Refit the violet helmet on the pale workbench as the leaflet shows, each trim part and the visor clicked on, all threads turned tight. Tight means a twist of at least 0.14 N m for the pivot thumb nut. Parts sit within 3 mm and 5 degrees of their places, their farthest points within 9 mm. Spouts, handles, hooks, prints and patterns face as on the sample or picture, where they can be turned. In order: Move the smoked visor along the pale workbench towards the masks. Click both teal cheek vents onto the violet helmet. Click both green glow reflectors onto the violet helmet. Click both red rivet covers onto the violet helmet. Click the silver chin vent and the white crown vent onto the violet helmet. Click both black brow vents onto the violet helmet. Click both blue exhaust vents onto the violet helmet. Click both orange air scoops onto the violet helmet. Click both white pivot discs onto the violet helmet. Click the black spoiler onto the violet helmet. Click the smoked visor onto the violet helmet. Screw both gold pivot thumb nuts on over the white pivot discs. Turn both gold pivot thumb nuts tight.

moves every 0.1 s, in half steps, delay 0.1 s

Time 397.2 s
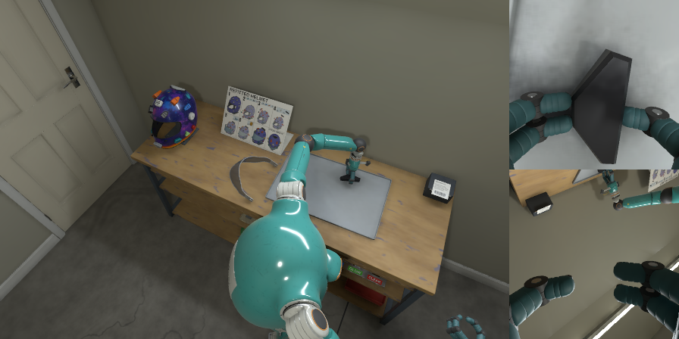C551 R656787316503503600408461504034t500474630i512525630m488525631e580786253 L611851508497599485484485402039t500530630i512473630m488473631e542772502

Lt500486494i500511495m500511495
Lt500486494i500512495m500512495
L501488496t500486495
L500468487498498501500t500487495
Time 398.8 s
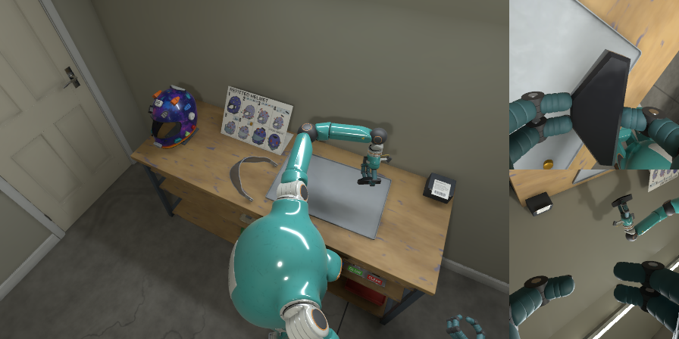C551 R656787316503503600408461504034t500474630i512525630m488525631e580786253 L615797463497595468504468405036t500527629i512474630m488474630e545754502

L498416413495488512500
L496418413498486513500
L493420410499484517500e562478470
L490424409502480518500e562456464
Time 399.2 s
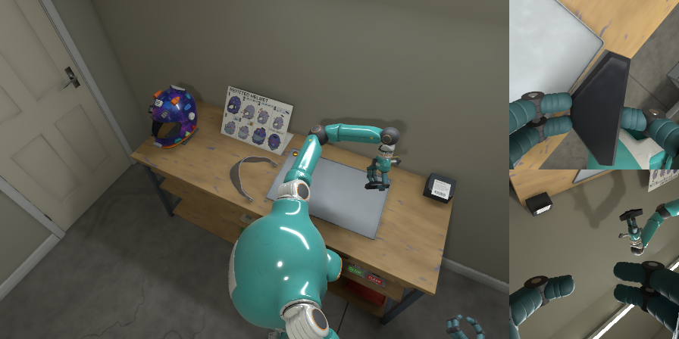C551 R656787316503503600408461504034t500474630i512525630m488525631e580786253 L614779444491593465516466407036t500527629i512474630m488474630e557754498

L489430407507476521500e561450460
L490446409512472524500e563452453
L499468423515468522500e558464452
L507492443516470518500e546476458
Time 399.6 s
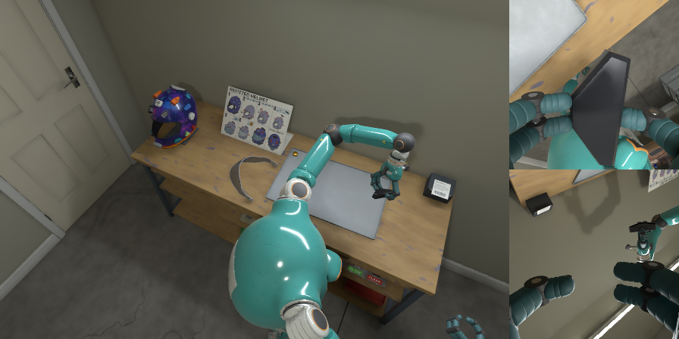C551 R656787316503503600408461504034t500474630i512525630m488525631e580786252 L612766424482593469538477410036t500527629i512474630m488474630e570744489

L510510465512478513500e531488471
Le511494488
hold
hold
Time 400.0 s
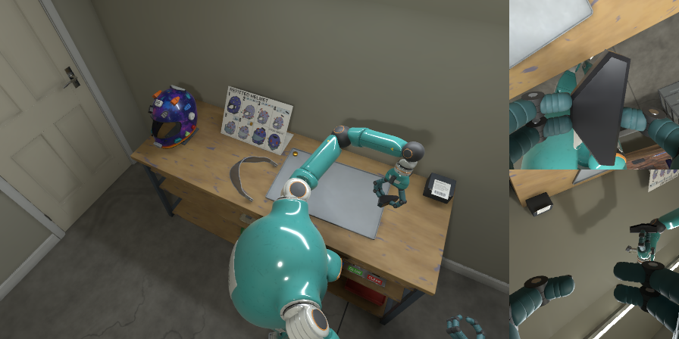C551 R656787316503503600408461504034t500474630i512525630m488525631e580786253 L613766418478594474551488415036t500527629i512474630m488474630e577740483

hold
hold
hold
B497502501
